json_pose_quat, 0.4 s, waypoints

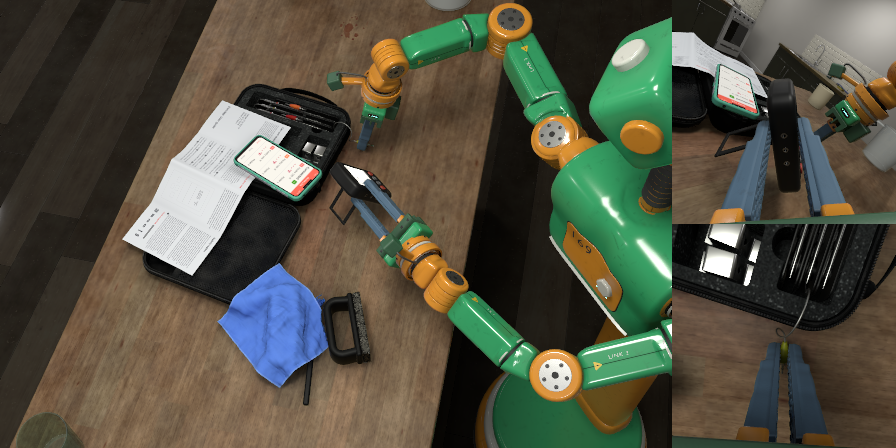R 277 -478 921, 19 -14 -97, -61 -79 -1, 7. L 359 -304 1019, 10 -99 -7, -77 -12 63, 25. Camera 672 398 2124, -19 -51 -84, -90 44 -7
{"right": {"position": [0.277, -0.478, 0.921], "rotation": [0.036, 0.940, -0.321, 0.113], "gripper": 0.007}, "left": {"position": [0.359, -0.304, 1.019], "rotation": [0.600, 0.675, -0.282, 0.324], "gripper": 0.025}}

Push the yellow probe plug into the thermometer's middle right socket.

{"right": {"position": [0.279, -0.470, 0.948], "rotation": [0.001, 0.918, -0.377, 0.121], "gripper": 0.000}, "left": {"position": [0.348, -0.313, 1.016], "rotation": [0.600, 0.674, -0.281, 0.327], "gripper": 0.001}}
